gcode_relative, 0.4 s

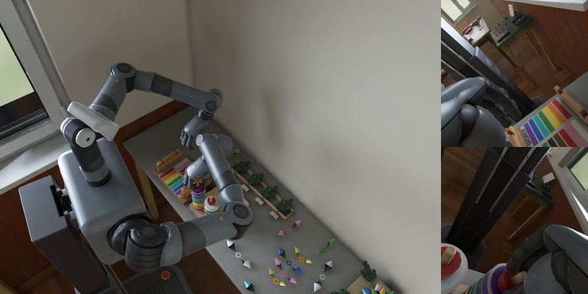R 379 107 197, 1 0 -100, -99 14 -1, 24, tips 15 28 123, 25 68 125, 6 68 124, -14 62 121. L 451 295 240, 0 0 -100, 99 17 0, 44, tips 16 -17 123, 26 -77 124, 6 -77 125, -15 -77 121. Camera 68 -662 1479, 29 55 -78, 88 -48 -1

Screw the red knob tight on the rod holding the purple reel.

T1 G91 G1 X-0.2 Y-0.2 Z-0.9 A0.0 B-0.2 C-42.7 S8.8
T1 M100 (thumb) 1.0 2.5 -1.0
T1 M100 (index) 0.0 -1.1 -1.2
T1 M100 (middle) 0.0 -1.4 -0.2
